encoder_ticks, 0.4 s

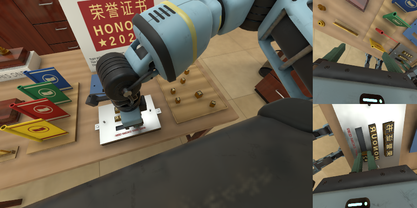R joints 138 14 -108 116 -83 71 12, 385 -13 47, 1 0 -100, 100 -7 1, 15. L joints 152 65 -97 109 -71 105 -123, 450 350 233, 0 0 -100, 20 -98 0, 110. Torso joints 340. Base. Head -20 58. Camera 200 -24 426, 50 -18 -85, -35 -94 0
3613,2209,815,3372,1108,2851,2189,15,3777,2784,939,3286,1237,3240,651,110,340,0,0,2048,1818,2710

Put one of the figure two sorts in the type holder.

3604,2207,806,3372,1094,2844,2198,10,3777,2784,939,3286,1237,3240,651,110,340,0,0,2048,1818,2709
